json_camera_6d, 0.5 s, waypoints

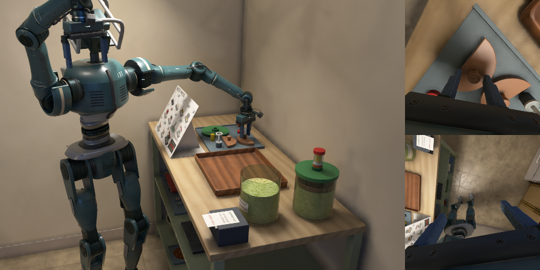R -357 -229 1215, 0 93 38, -72 26 -64, 110. L 234 -3 2153, 0 92 39, -72 27 -64, 44. Base. Camera 1721, 0 -93 -38
{"right": {"position": [-0.357, -0.229, 1.215], "rotation": [0.695, 0.273, -0.666, -0.719, 0.260, -0.644], "gripper": 0.110}, "left": {"position": [0.234, -0.003, 2.153], "rotation": [0.690, 0.288, -0.664, -0.724, 0.268, -0.635], "gripper": 0.044}, "base": [0.000, 0.000, 0.000]}

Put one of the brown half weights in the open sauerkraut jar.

{"right": {"position": [-0.357, -0.229, 1.215], "rotation": [0.695, 0.272, -0.666, -0.719, 0.261, -0.644], "gripper": 0.110}, "left": {"position": [0.234, -0.002, 2.154], "rotation": [0.688, 0.288, -0.666, -0.726, 0.268, -0.633], "gripper": 0.014}, "base": [0.000, 0.000, 0.000]}
